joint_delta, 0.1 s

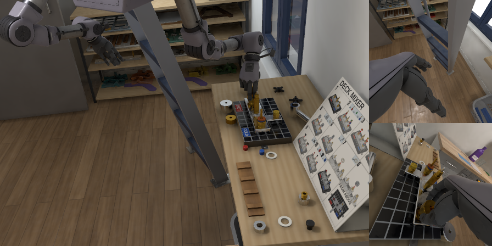R joints 15 -2 62 -15 -112 160, 365 -319 92, 0 -1 -100, -94 -34 0, 36, tips 18 19 125, 22 68 125, 5 72 126, -12 43 55, -28 40 51. L joints -61 5 139 3 -49 58, 159 249 219, 9 -53 -84, -70 -63 33, 96, tips 15 12 123, 26 -105 124, 5 -106 125, -16 -106 122, -40 -102 103. Torso joints 734. Base. Camera -828 -941 867, 63 54 -56, 60 -80 -10

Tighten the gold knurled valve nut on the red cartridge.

R491492509475507461501t500500500i500501500m500501500r500500500l500500500 L499502500500501502500 B500500500
